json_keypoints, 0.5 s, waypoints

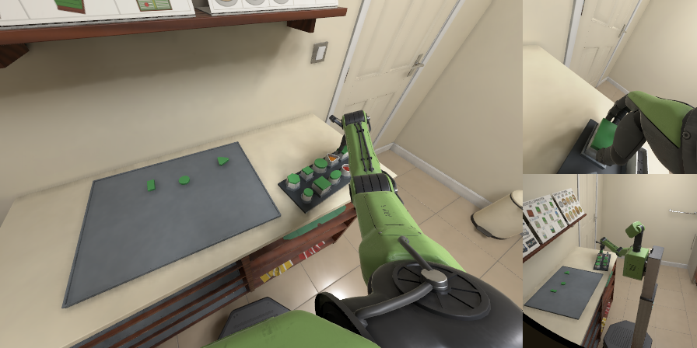R 608 -593 65, 8 3 -100, 31 -95 0, 50, tips 15 12 124, 24 76 125, 6 77 125, -10 43 56. Base. Head -18 48. Camera 127 -26 592, 63 -21 -75, -31 -95 0
{"arm": {"points": [597.8, -596.9, 184.5, 597.3, -560.0, 65.1, 618.6, -626.5, 64.9], "thumb": [15.3, 11.8, 124.3], "index": [24.1, 76.5, 125.3], "middle": [5.9, 76.7, 125.3], "ring": [-10.0, 42.8, 55.6]}, "base": [0.0, 0.0, 0.000], "head": [-0.315, 0.839]}

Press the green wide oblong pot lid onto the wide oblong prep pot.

{"arm": {"points": [596.5, -595.6, 184.9, 598.6, -565.7, 65.4, 615.8, -618.7, 65.4], "thumb": [15.3, 20.8, 123.4], "index": [23.1, 71.5, 124.3], "middle": [5.8, 72.7, 124.4], "ring": [-10.0, 42.8, 55.5]}, "head": [-0.312, 0.840]}
